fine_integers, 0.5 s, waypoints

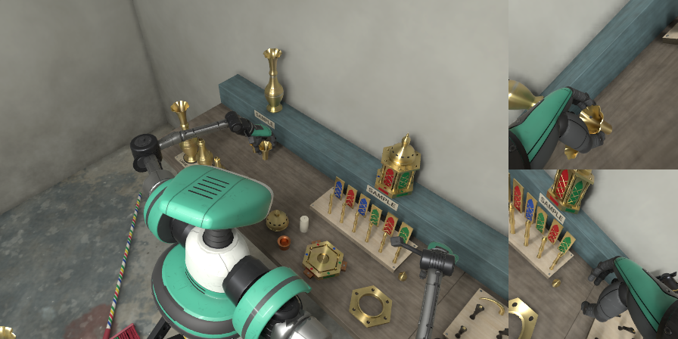R 499 -367 172, 0 0 -100, 98 20 0, 39, tips 15 20 125, 24 74 126, 6 74 125, -10 40 66, -21 39 60. L 562 382 86, 6 -1 -100, -98 21 -6, 32, tips 15 -21 124, 24 -69 125, 6 -66 125, -10 -43 56, -22 -42 51. Base. Camera -189 -515 1208, 42 55 -73, 75 -66 -7
49945,-36676,17237,19917,24295,55,3898,1520,1969,12457,2358,7379,12560,637,7353,12519,-1012,4041,6640,-2115,3879,6001,56153,38207,8554,-19485,24135,-777,3224,1520,-2051,12383,2400,-6905,12482,636,-6644,12484,-1045,-4303,5582,-2195,-4167,5117,0,0,0

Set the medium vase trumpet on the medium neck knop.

49944,-36682,17234,19918,24295,55,3887,1535,1918,12456,2356,7385,12558,632,7326,12519,-1027,4077,6545,-2084,3869,6008,53916,39670,15200,-20137,23510,-685,1728,1618,-3066,12266,2325,-6286,12344,593,-6104,12283,-1069,-4288,5562,-2126,-4081,5183,-2,1,2
